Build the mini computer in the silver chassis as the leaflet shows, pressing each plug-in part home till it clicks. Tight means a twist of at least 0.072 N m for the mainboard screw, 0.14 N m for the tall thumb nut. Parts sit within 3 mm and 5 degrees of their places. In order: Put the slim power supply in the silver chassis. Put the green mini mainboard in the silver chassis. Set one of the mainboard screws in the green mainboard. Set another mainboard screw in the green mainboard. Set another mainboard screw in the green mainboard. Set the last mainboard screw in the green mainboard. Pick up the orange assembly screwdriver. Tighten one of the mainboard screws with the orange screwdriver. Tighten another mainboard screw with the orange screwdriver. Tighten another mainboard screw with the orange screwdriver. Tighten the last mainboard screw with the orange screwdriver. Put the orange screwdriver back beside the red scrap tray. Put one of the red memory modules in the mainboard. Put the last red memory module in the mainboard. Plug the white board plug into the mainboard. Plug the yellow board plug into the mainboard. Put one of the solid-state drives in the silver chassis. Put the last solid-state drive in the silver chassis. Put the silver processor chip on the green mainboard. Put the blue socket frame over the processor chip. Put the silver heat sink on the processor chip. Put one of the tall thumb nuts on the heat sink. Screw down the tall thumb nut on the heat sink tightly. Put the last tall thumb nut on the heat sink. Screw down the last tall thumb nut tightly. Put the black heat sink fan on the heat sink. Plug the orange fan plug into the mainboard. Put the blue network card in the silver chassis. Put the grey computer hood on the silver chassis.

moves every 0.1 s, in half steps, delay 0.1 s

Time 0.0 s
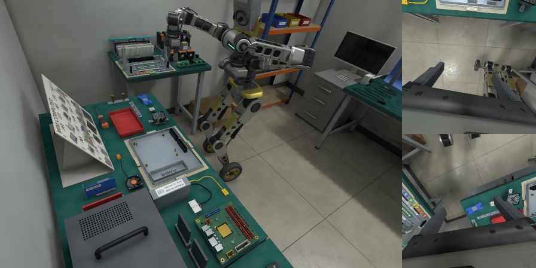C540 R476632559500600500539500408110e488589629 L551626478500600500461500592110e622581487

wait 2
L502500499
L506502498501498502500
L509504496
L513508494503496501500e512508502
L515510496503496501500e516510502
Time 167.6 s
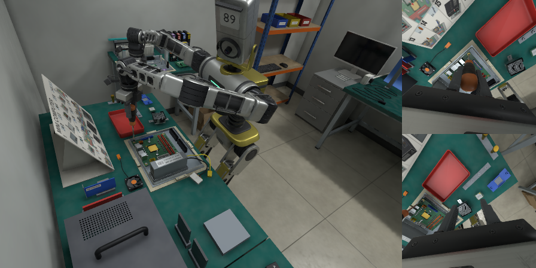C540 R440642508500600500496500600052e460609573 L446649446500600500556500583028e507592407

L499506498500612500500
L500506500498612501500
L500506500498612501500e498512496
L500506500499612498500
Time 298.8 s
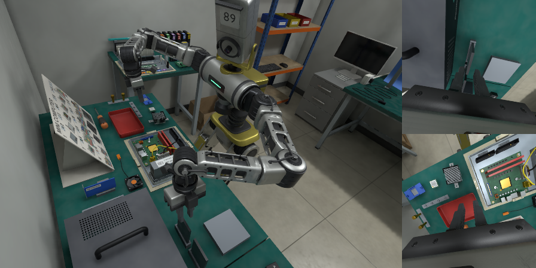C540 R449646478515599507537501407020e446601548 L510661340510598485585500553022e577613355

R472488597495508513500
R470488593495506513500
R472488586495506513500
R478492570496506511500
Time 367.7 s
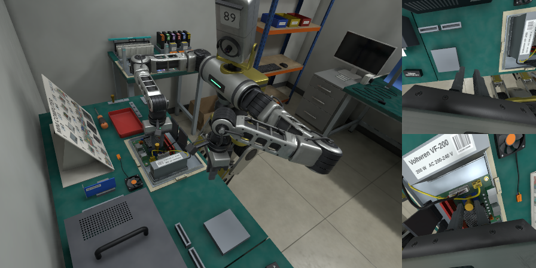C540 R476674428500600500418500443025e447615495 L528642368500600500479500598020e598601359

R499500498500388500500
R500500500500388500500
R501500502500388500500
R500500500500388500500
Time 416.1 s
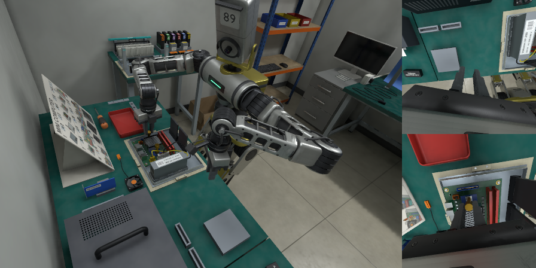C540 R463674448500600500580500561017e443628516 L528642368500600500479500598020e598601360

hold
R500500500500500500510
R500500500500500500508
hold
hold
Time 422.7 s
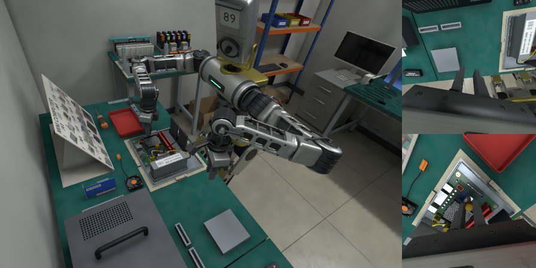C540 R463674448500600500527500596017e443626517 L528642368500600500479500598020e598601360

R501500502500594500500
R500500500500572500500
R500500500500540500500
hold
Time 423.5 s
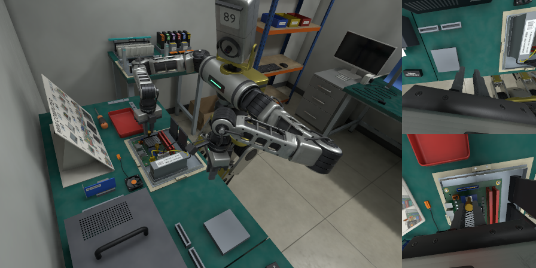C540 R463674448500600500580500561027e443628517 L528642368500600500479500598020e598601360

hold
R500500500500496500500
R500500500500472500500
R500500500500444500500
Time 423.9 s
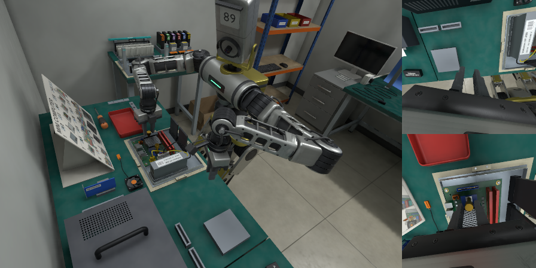C540 R463674448500600500577500564025e443628516 L528642368500600500479500598020e598601360

R500500500500418500500
R500500500500400500500
R500500500500390500500
R500500500500388500500
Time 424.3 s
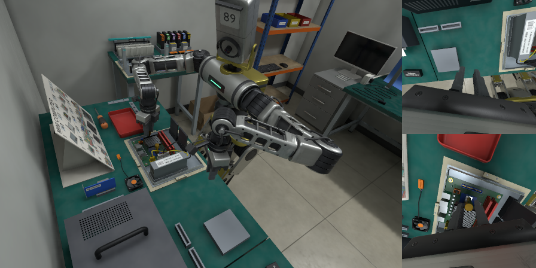C540 R463674448500600500523500597025e443626517 L528642368500600500479500598020e598601360

R500500500500388500500
R500500500500388500500
R500500500500388500500
R500500500500390500500e498486501
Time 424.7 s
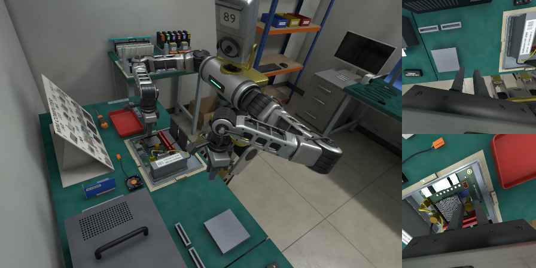C540 R463674448500600500443500582025e442624517 L528642368500600500479500598020e598601360

R500500500500390500500
R500500500500388500500
R500500500500388500500
R500500500500388500500
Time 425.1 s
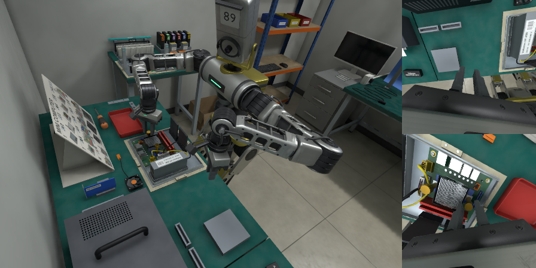C540 R463674448500600500401500513025e442622517 L528642368500600500479500598020e598601360

R500500500500388500500
R500500500500388500500
R500500500500390500500
R500500500500390500500
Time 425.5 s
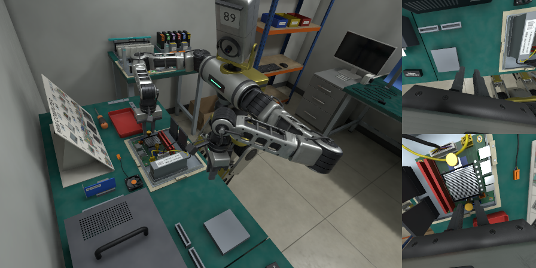C540 R463674448500600500424500435025e442621517 L528642368500600500479500598020e598601360

R500500500500388500500
R500500500502388499500
R500500500502388499500
R500500500500388500500
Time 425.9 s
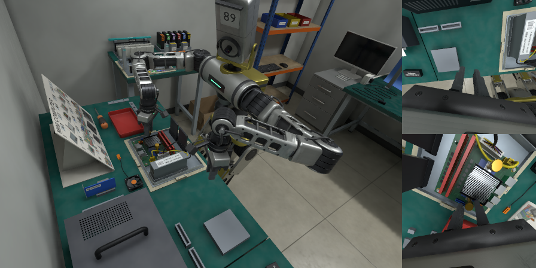C540 R463674448500600500496500400025e442620517 L528642368500600500479500598020e598601360

R500500500500390500500
R500498500500392500500
R500500500500406500500
R500500500500428500500
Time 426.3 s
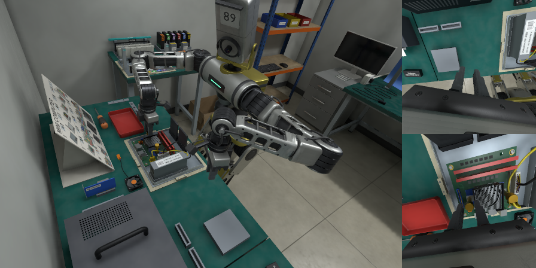C540 R463674448500600500570500428025e442619517 L528642368500600500479500598020e598601360

R500500500500460500500
hold
hold
R500500500500500500492
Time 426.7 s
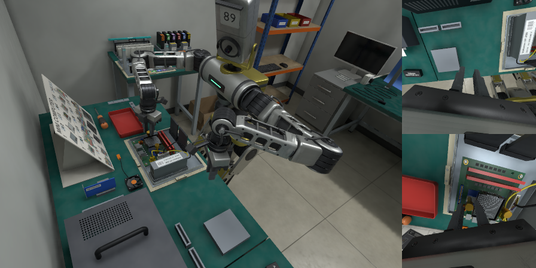C540 R463674448500600500585500448025e442619517 L528642368500600500479500598020e598601360

hold
R500500500500500500492
hold
R500500500500506500492
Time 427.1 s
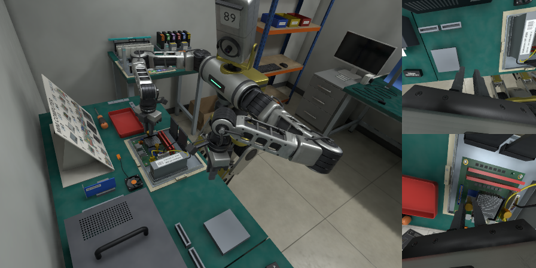C540 R463674448500600500586500448017e442619517 L528642368500600500479500598020e598601360

R500500500500528500500
R500500500500556500500
R498500501500582500500e499496503
R498500501500602500500
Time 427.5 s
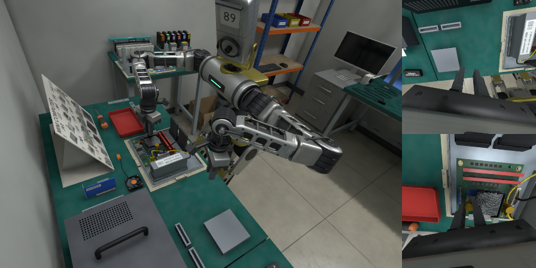C540 R463674448500600500567500426017e442619517 L528642368500600500479500598020e598601360

R498500501500610500500
R498500501500612500500
R498500501500612500500
R498500501500612500500
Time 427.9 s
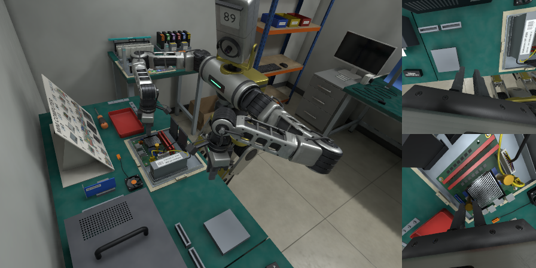C540 R463674448500600500492500400017e442620517 L528642368500600500479500598020e598601360

R498500501500612500500
R499500503500612500500
R499500503500610500500
R499500503500610500500
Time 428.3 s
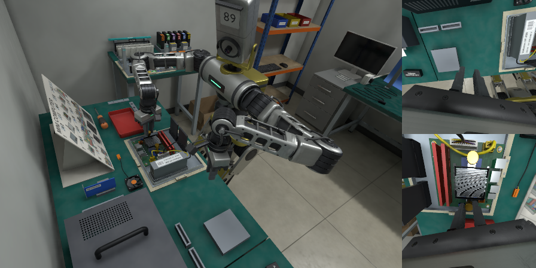C540 R463674448500600500421500439017e442622517 L528642368500600500479500598020e598601360

R499500503500612500500
R499500503500612500500e501500497
R499500503500612500500
R499500503500612500500
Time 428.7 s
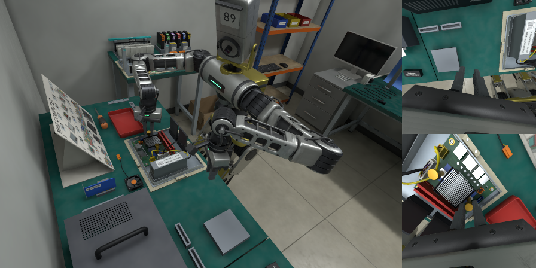C540 R463674448500600500402500517017e442622517 L528642368500600500479500598020e598601360

R501500502502612499500
R501500502502612499500
R501500502500612500500
R501500502500612500500
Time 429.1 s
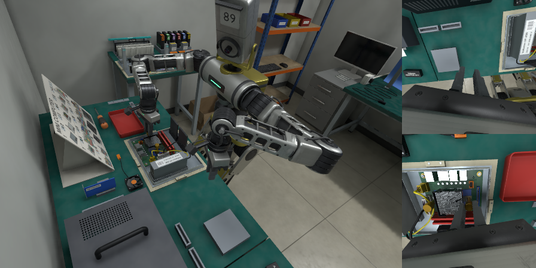C540 R463674448500600500447500585017e442624517 L528642368500600500479500598020e598601360

R501500502500610500500
R501500502500610500500
R501500502500612500500
R501500502500608500500
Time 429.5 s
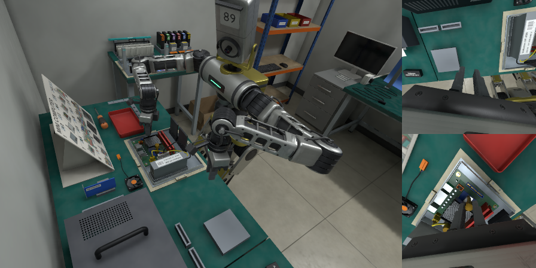C540 R463674448500600500527500596017e443627517 L528642368500600500479500598020e598601360

R501500502500592500500e500500500
R500500500500572500500
R500500500500540500500
R500500500500514500500
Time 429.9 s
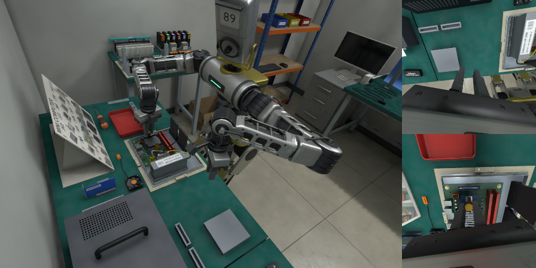C540 R463674448500600500578500563017e443627517 L528642368500600500479500598020e598601360

hold
hold
R500500500500500500510
R500500500500500500508
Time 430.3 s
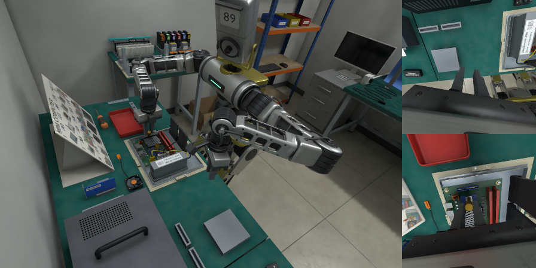C540 R463674448500600500580500561020e443627517 L528642368500600500479500598020e598601360

R500500500500496500500
R500500500500474500500
R500500500500448500500
R500500500500422500500
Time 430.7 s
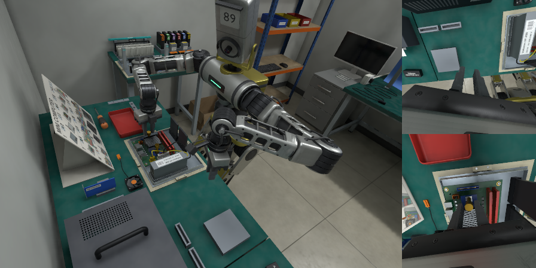C540 R463674448500600500571500571025e443627517 L528642368500600500479500598020e598601360

R500500500500402500500
R500500500500394500500
R500500500500392500500
R500500500500390500500
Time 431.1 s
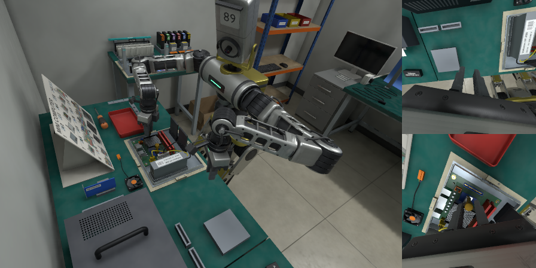C540 R463674448500600500506500600025e443625517 L528642368500600500479500598020e598601360

R500500500500390500500
R500498500500390500500
R500500500500392500500
R500500500500392500500
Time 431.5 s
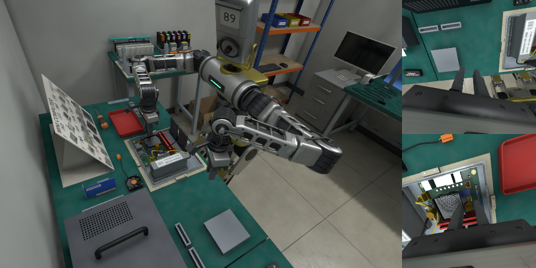C540 R463674448500600500431500573025e442624517 L528642368500600500479500598020e598601360

R500500500500390500500
R500500500500390500500
R500500500500392500500
R500500500500392500500
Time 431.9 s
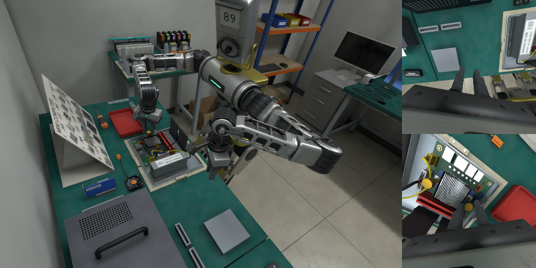C540 R463674448500600500400500500025e442622517 L528642368500600500479500598020e598601360

R500500500500390500500
R500500500500390500500
R500500500500392500500
R500500500500392500500
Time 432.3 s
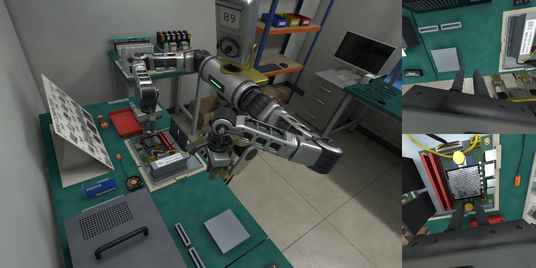C540 R463674448500600500432500427025e442621517 L528642368500600500479500598020e598601360

R500500500500390500500
R500500500500390500500e499486498
R500500500502392499500
R500500500500392500500
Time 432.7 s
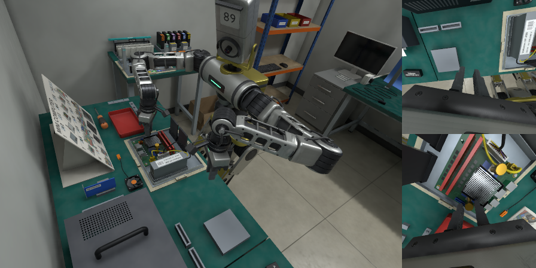C540 R463674448500600500507500400025e442619517 L528642368500600500479500598020e598601360

R500500500500390500500
R500500500500390500500
R500500500500390500500
R500500500500392500500
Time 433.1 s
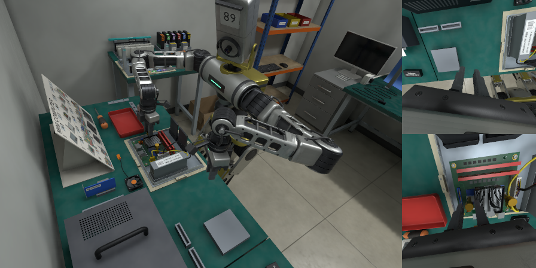C540 R463674448500600500577500437025e442618517 L528642368500600500479500598020e598601360

R500500500500396500500
R500500500500412500500
R500500500500432500500
R500500500500462500500
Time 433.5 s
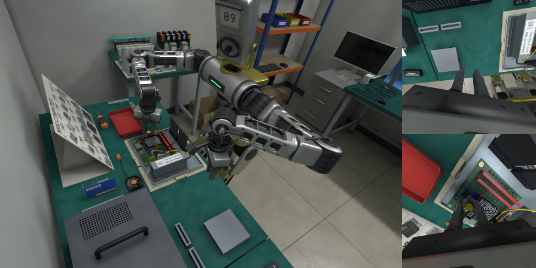C540 R463674448500600500600500502025e442618517 L528642368500600500479500598020e598601360

hold
hold
R500500500500500500492
hold
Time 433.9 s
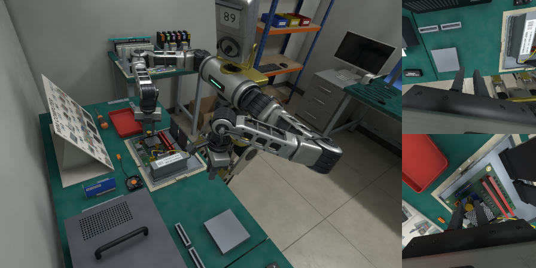C540 R463674448500600500599500513023e442618517 L528642368500600500479500598020e598601360

R500500500500500500492
hold
R500500500500506500492
R500500500500528500500
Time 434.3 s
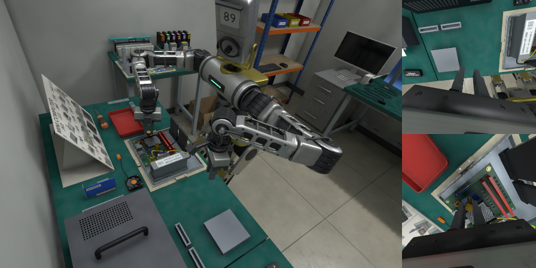C540 R463674448500600500599500513017e442618517 L528642368500600500479500598020e598601360

R500500500500556500500
R500500500500582500500
R500500500500602500500
R500500500500610500500
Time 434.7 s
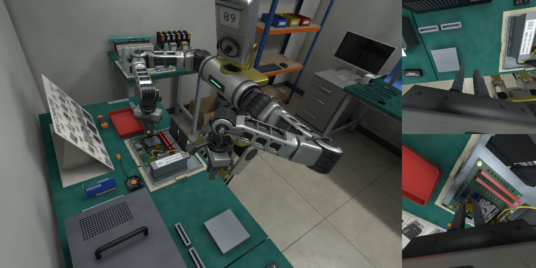C540 R463674448500600500594500466017e442619517 L528642368500600500479500598020e598601360

R500500500500610500500e499498503
R498500501500610500500
R498500501500612500500
R498500501500612500500
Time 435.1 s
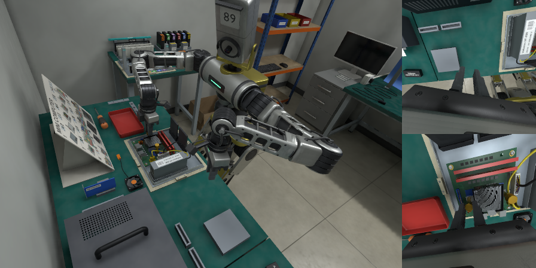C540 R463674448500600500538500408017e442619517 L528642368500600500479500598020e598601360

R498500501500612500500
R498500501500612500500
R498500501500612500500
R498500501500612500500
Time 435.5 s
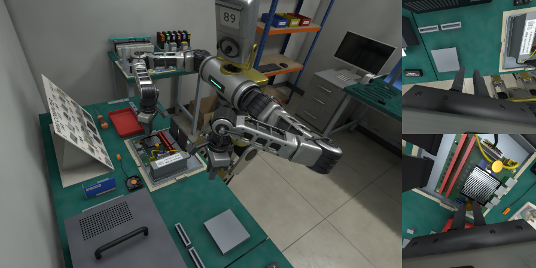C540 R463674448500600500457500410017e442621517 L528642368500600500479500598020e598601360

R499500503500612500500
R499500503500612500500
R499500503500612500500e501500497
R499500503500612500500
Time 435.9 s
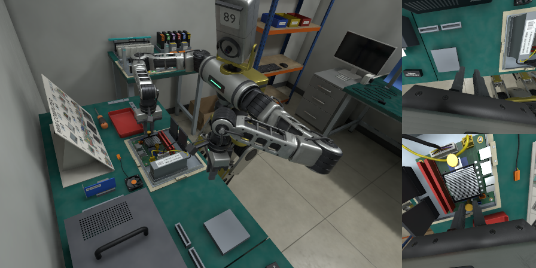C540 R463674448500600500404500471017e442622517 L528642368500600500479500598020e598601360

R499500503500612500500
R499500503500612500500
R501500502502612499500
R501500502502612499500
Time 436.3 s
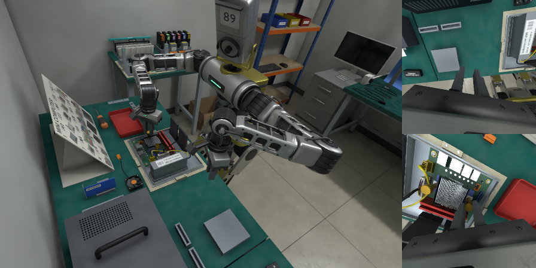C540 R463674448500600500415500552017e442623517 L528642368500600500479500598020e598601360

R501498502500610500500
R501498502500610500500
R501498502500610500500
R501498502500594500500
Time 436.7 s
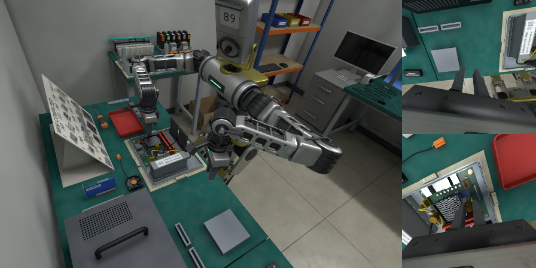C540 R463674448500600500480500598017e443626517 L528642368500600500479500598020e598601360

R501498502500574500500
R500498500500544500500
hold
hold
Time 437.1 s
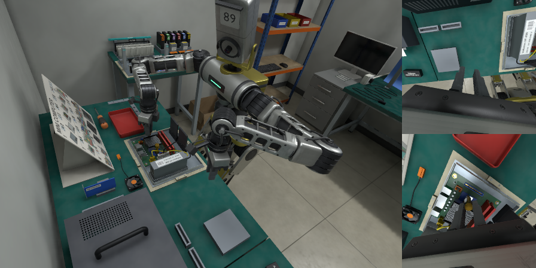C540 R463674448500600500524500597017e443627517 L528642368500600500479500598020e598601360

R499500503500524500500
R499500503500544500500
R501500502502532499500
R501500502500512500500e499494498
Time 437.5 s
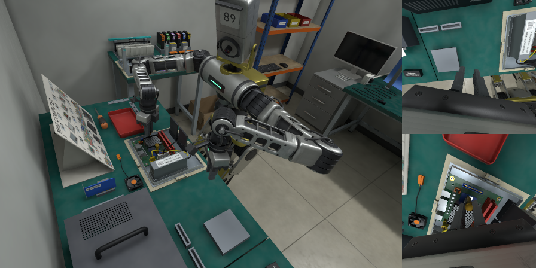C540 R463674448500600500542500591017e443627517 L528642368500600500479500598020e598601360

hold
hold
R500500500500524500500
R500500500500544500500
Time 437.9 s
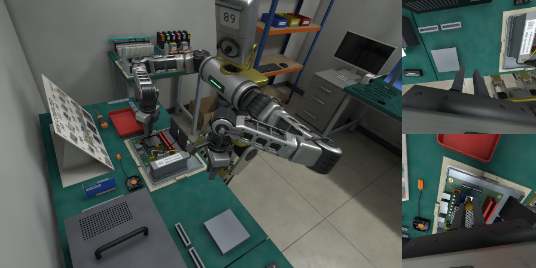C540 R463674448500600500545500589017e443626517 L528642368500600500479500598020e598601360

R500500500500534500500
hold
hold
R501500502500504500510
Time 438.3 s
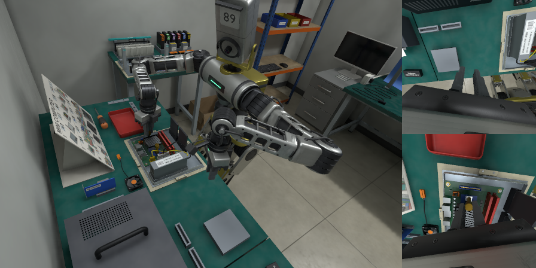C540 R463674448500600500561500580017e443627517 L528642368500600500479500598020e598601360

hold
hold
R500500500500500500500
R499496498 L498502501500504500540
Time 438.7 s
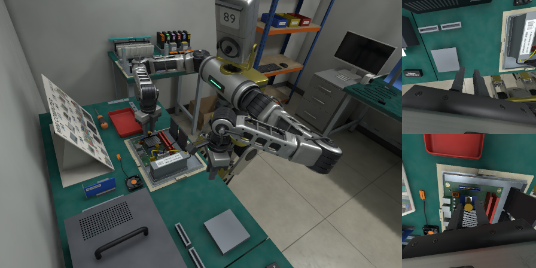C540 R463674448500600500562500579027e443627517 L528642368500600500479500598020e598601360

R500480500 L485510504500518500540
R498464501 L470518511500534500539
R496456506500498500500 L452526516500552500500
R495454513500496500500 L441534521500568500500
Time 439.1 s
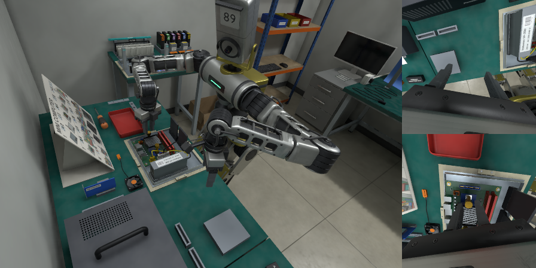C540 R463669448500600500561500579027e442624517 L523645370500600500497500600077e592599358

R492460523500492500500 L436538523500574500500e433480492
R489466531500488500500e495468533 L435538521500576500500e432482494
R484472539500486500500e496462545 L435536521501576502500e431490497
R480478550500484500500e500474555 L436538523501576502500e430496500
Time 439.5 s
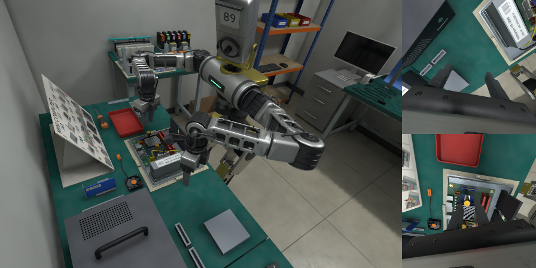C540 R461660454499600500556501583027e441617523 L509653374501600500550499586077e577595357

R476478565502480499500e503484568 L436538523499576503500
R470474578501474497500 L435538521498576501500
R467470586500472500500 L435536521500576500500
R466470589500470500500 L436538523500576500500
